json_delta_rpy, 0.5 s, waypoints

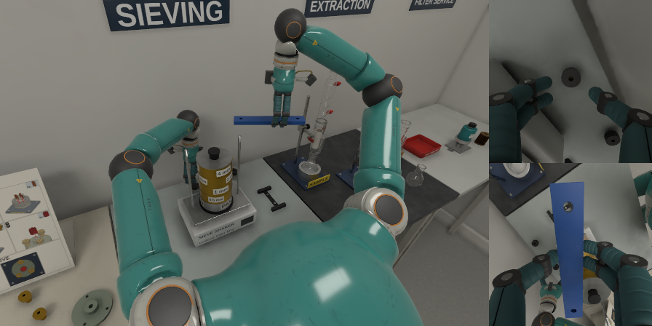R 421 -187 370, 0 1 -100, -89 46 1, 24, tips 0 -21 145, 12 21 146, -12 21 147. L 627 12 69, 0 0 -100, 84 -54 0, 45, tips 0 32 145, 12 -31 147, -12 -30 146. Base. Camera -99 218 729, 67 -39 -63, -48 -88 4

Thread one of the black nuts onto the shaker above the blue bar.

{"right": {"position": {"x": -5.6, "y": 123.3, "z": -6.2}, "rotation": {"roll": 0.0, "pitch": -0.2, "yaw": 22.2}, "grip": 0.08, "thumb": {"thumb_x": 0.0, "thumb_y": 17.5, "thumb_z": -7.1}, "index": {"index_x": 0.0, "index_y": -14.9, "index_z": -4.9}, "middle": {"middle_x": 0.0, "middle_y": -15.0, "middle_z": -5.1}}, "left": {"position": {"x": 3.7, "y": 1.8, "z": -16.3}, "rotation": {"roll": -0.1, "pitch": -0.2, "yaw": -0.2}, "grip": 0.35, "thumb": {"thumb_x": 0.0, "thumb_y": 0.1, "thumb_z": 0.0}, "index": {"index_x": 0.0, "index_y": 0.1, "index_z": 0.1}, "middle": {"middle_x": 0.0, "middle_y": -0.1, "middle_z": -0.1}}, "base": {"forward": -0.2, "left": 0.0, "turn_left": 0.0}}
